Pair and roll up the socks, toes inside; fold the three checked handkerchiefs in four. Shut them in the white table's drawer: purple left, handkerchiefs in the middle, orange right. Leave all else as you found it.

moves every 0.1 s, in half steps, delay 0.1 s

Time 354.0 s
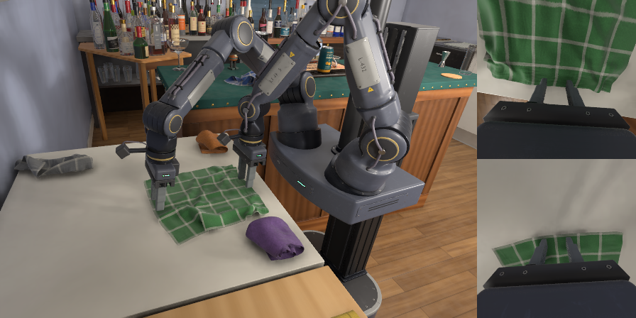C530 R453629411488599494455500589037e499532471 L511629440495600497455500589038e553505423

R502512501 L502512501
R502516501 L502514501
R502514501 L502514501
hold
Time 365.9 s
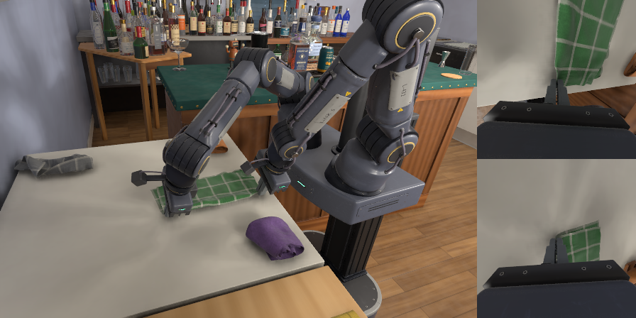C530 R462630404472590533469458585002e513547448 L522630430482591539463458583002e565509384

hold
hold
hold
hold
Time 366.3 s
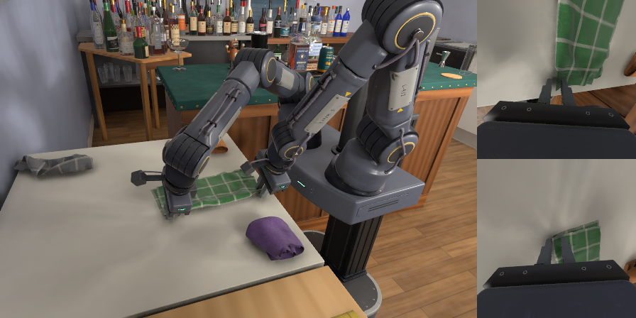C530 R462630404472590534469458585018e513547448 L522630430482590539463457583018e565509384

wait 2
R504498495 L503498497
R506496487 L506496489
R511494480 L511494480
R512488477 L512490477
R513482473497498501500 L513482475496502499500
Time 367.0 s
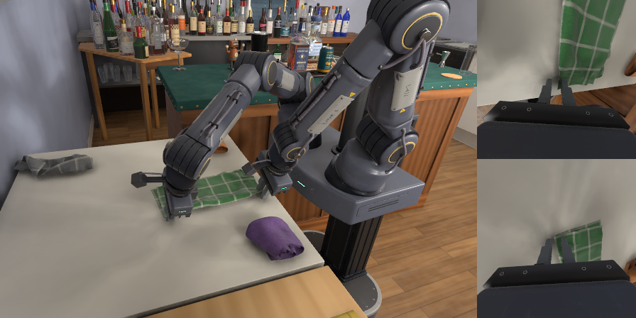C530 R463629400472590534469458585018e515550446 L523629427482590539463457583018e569509382

R514472471494498500500 L511474474492500499500
R514460471489498501500 L511460474489500501500
R511448474487498500504 L511450474487500500504
R504442487485498501500 L513442468485500499500
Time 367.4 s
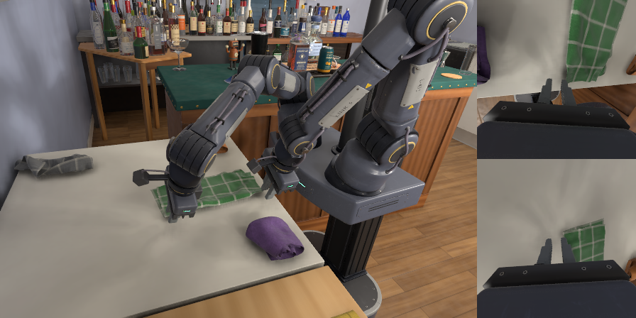C530 R466622393471591528468463587018e517548445 L526622421483593534464462585018e580503387

R495440503480496504510 L513438460481498500510
R482440523475494506500e492408561 L515436450478498501500
R471440541475494506505e487404578 L513436443477498501505
R466448556477496505500 L512444441478498501500
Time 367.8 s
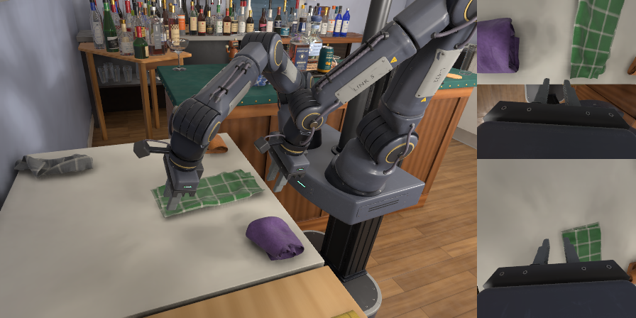C530 R464611394468594515466474590028e517535453 L528611412482596522463473589028e594500392

R462452563479496506504 L512448441478498501504
R461460567482496504500 L512456445483498501500
R459464566484496505500 L510458451485498501500
R466472556488498504500 L507468460487498500500
